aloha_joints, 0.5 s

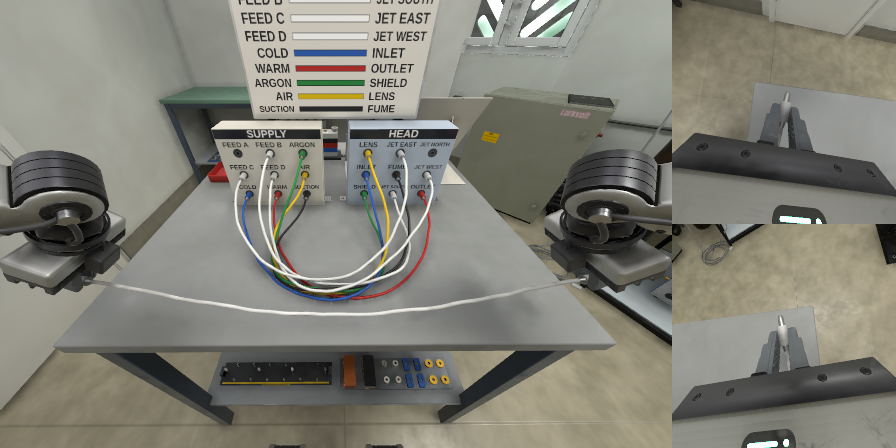R joints 120 73 -122 128 -110 108 -46, 345 -407 109, 6 -57 -82, -99 -10 0, 13. L joints 120 74 -122 129 -110 108 -45, 341 407 110, 6 57 -82, 100 -9 1, 13. Torso joints 342. Base. Head 0 40. Camera 124 0 404, 76 0 -64, 0 -100 0
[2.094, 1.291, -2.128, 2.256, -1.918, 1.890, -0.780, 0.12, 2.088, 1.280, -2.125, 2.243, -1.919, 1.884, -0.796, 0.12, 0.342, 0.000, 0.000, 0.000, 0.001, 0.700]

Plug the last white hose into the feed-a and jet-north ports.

[2.190, 1.194, -2.095, 2.121, -1.922, 1.743, -1.196, 0.00, 2.175, 1.186, -2.086, 2.110, -1.929, 1.736, -1.209, 0.00, 0.342, 0.000, 0.000, 0.000, 0.001, 0.700]
